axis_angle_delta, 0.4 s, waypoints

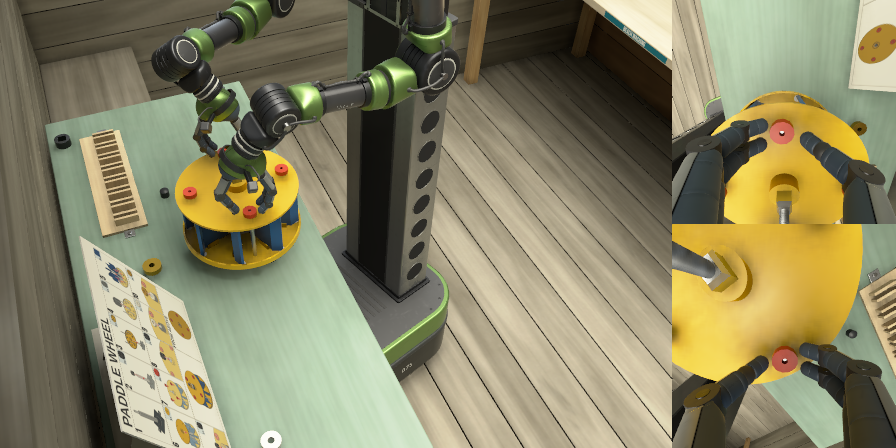R 365 -38 196, 0 0 -100, 68 -73 0, 33, tips 0 -25 145, 12 25 146, -12 25 146. L 433 149 202, 0 -1 -100, 90 -43 0, 34, tips 0 26 145, 12 -25 146, -12 -25 146. Base. Camera 978 1082 1230, -45 -54 -71, -77 64 -1

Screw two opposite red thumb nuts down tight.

right position: 0.0 0.0 -0.6; rotation: 0.00 0.00 -1.00 25.2; gripper: 2.1; thumb: 0.0 0.6 0.0; index: 0.0 -0.8 0.0; middle: 0.0 -0.7 0.0
left position: 0.0 0.3 -1.0; rotation: -0.04 0.21 0.98 0.8; gripper: 2.6; thumb: 0.0 -0.4 0.1; index: 0.0 0.5 0.0; middle: 0.0 0.4 0.1
base: 0.0 0.0 0.0
